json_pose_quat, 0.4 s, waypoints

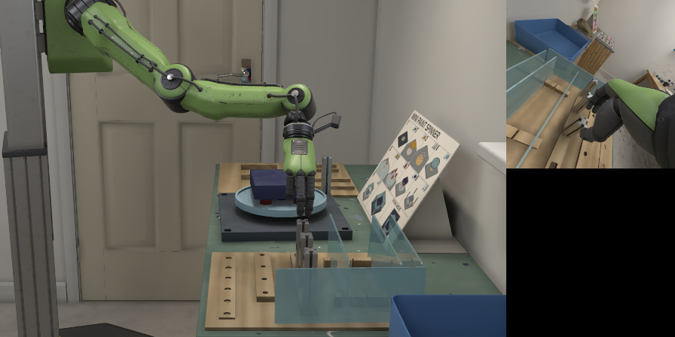R 436 -702 168, 0 0 -100, -35 -94 0, 40, tips 15 19 125, 23 74 126, 7 74 125, -10 40 66. Base. Camera -84 -1987 627, 29 92 -27, 95 -30 1
{"arm": {"position": [0.436, -0.702, 0.168], "rotation": [0.002, -0.984, 0.177, 0.001], "gripper": 0.040, "thumb": [0.015, 0.019, 0.125], "index": [0.023, 0.074, 0.126], "middle": [0.007, 0.074, 0.125], "ring": [-0.010, 0.040, 0.066]}, "base": [0.000, 0.000, 0.000]}

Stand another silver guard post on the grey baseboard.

{"arm": {"position": [0.434, -0.704, 0.127], "rotation": [-0.002, -0.990, 0.142, 0.002], "index": [0.023, 0.074, 0.125]}}
